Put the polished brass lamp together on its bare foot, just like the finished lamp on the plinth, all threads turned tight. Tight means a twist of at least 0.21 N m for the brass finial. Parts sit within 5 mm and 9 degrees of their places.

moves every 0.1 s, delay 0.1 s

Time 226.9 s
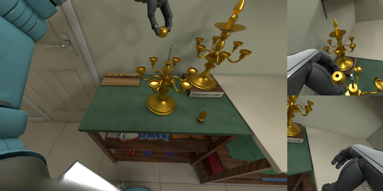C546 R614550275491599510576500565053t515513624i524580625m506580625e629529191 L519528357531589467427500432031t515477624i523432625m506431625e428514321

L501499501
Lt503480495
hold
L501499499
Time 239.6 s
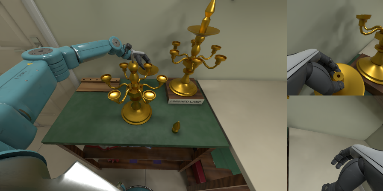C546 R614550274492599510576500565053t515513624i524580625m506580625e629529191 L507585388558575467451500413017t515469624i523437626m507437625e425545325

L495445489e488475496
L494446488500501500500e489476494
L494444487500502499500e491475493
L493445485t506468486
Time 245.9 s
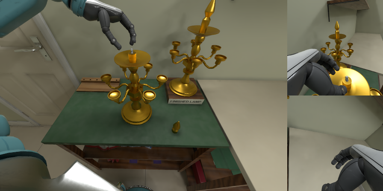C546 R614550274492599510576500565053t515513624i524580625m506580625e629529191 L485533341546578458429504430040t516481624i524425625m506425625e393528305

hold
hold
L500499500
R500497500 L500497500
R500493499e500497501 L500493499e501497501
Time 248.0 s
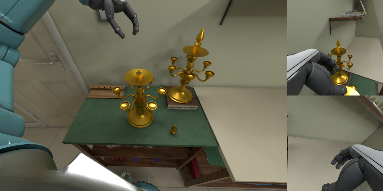C546 R618548283492599510576500565053t515513624i524580625m506580625e631533202 L488529351546578458429505430040t516481624i524425625m506425625e402532315

R500484500e499486501 L500484500e502486499
R500484500e499485501 L500485500e502486499
R500485500e499485501 L500485500e502486500
R500485500e499485501 L500484500e502486500
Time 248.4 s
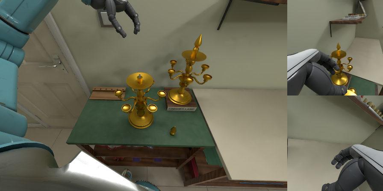C546 R619548285491599511576499565053t515513624i524580625m506580625e631533204 L489529353546578459429505430040t516481624i524425625m506425625e404533316

R500484500e499485501 L500484500e502486500
R500484500e499485501 L500484500e502486500
R500485500e499486501 L500484501e502486500
R500485501e499486501 L501485501e502486500
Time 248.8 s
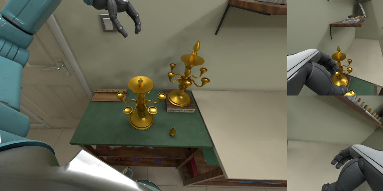C546 R620548287492599511576499565053t515513624i524580625m506580625e632534206 L490529354546578458429505430040t516481624i524425625m506425625e405534318

R500486501e499486501 L501487500e501487500
R500486500e499486501 L500487500e501487500
R500486500e499487501 L499485500e501487500
R500485500e499487502 L500485500e502488501
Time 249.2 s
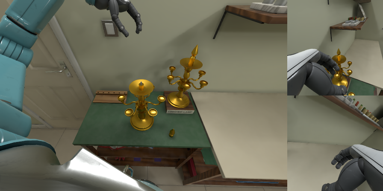C546 R621548288491599511576500565053t515513624i524580625m506580625e632535207 L491529356546578458429505430040t516481624i524425625m506425625e407534319

R500487500e500488501 L500487500e501489500
R500486500e500487501 L501486500e502488501
R500486500e500487501 L500486500e503487500
R500485500e499486501 L500485500499500500500e503487500
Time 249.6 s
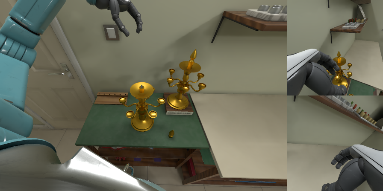C546 R621548290491599511576499565053t515513624i524580625m506580625e632536209 L491529357546578459429505430040t516481624i524425625m506425625e408535320

R501485500e499486501 L500485500e503486500
R501484500e500486502 L500485501e503486500
R500485500e500487502 L500484501e502487500
R500487500e500488502 L500486500e502488500
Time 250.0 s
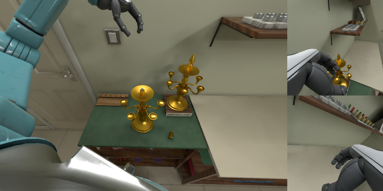C546 R622548291491599511576499565053t515513624i524580625m506580625e632536210 L492530358546578458429504430040t516481624i524425625m506425625e410536321

R500488500e500489502 L501488500e502490500
R500488500e500490502 L500489500e502491501
R500489500e500492503 L500490500e503493500
R500492500499500500500e499493502 L500492500e502494500
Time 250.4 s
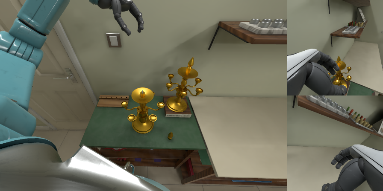C546 R622548291492599511576499565053t515513624i524580625m506580625e632537211 L492529359546578458429504430040t516481624i524425625m506425625e411536322

R500492500e499493503 L500491500e503493500
R500488501e499490502 L500488500e502490500
R500488500e499488500 L501489500e502489500
R500492500e499493500 L500492500e502493501
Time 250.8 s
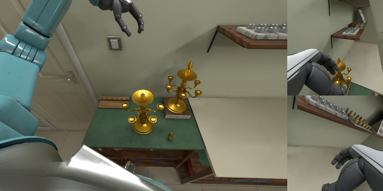C546 R623549292491599510576500565053t515513624i524580625m506580625e632539213 L492531359546578458429504430040t516481624i524425625m506425625e412539323

Re500500501 Le504500502
L500500501
hold
hold
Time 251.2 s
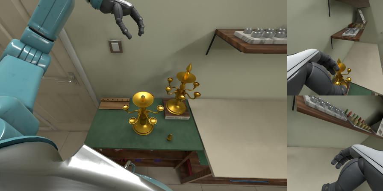C546 R623551293492599510576500565053t515513624i524580625m506580625e632542214 L493533360546578458429504430040t516481624i524425625m506425625e413542324

hold
hold
L506510498501499502500
L512522495503498504500t500503500i500498500m500498500
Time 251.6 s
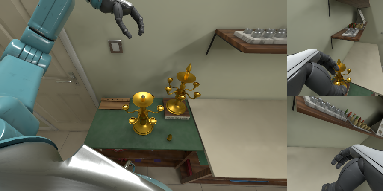C546 R623551293492599510576500565053t515513624i524580625m506580625e632541214 L493532360546578458429504430040t516481624i524425625m506425625e413542324

L518535492505498506500t500505500i500495500m500495500
L522543490507498507500m500496500
L524548489507497508500
L524549489507497508500
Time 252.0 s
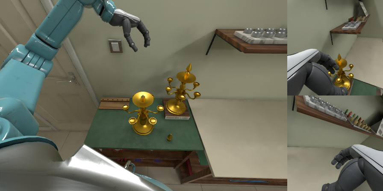C546 R623551293492599510576500565053t515513624i524580625m506580625e632541214 L499546357541584464431503428048t515484624i524422625m506421625e412546323

L525550489506497507500
L525550489506497507500
L524550488506497507500
L523550488506497507500e515513504
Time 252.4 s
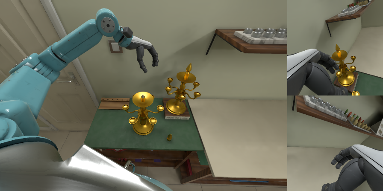C546 R623551293492599510576500565053t515513624i524580625m506580625e632541214 L509567353533591474434502425049t515485624i524421625m506421625e415552324

L523550488506497507500
L523550488505497507500
L523550487505497507500
L522551487505497506500
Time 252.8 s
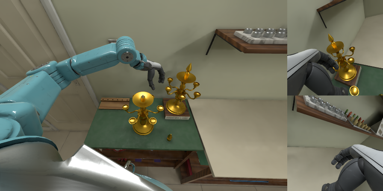C546 R623551293492599510576500565053t515513624i524580625m506580625e632541214 L519588349524596483437502423050t515485624i524421625m506421625e421559325

L521551486504497506500
L520551486504497506500
L520551486504497505500
L520551486504497504500e525524493
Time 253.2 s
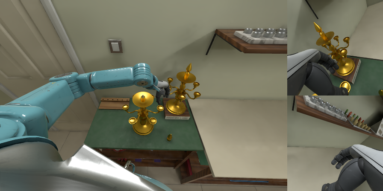C546 R623551293492599510576500565053t515513624i524580625m506580625e632541214 L527609343515598489440501420050t515485624i524421625m506421625e432570325

L519551485503497504500e525523492
L518551485503498504500
L517552485503498504500
L517552485502497504500
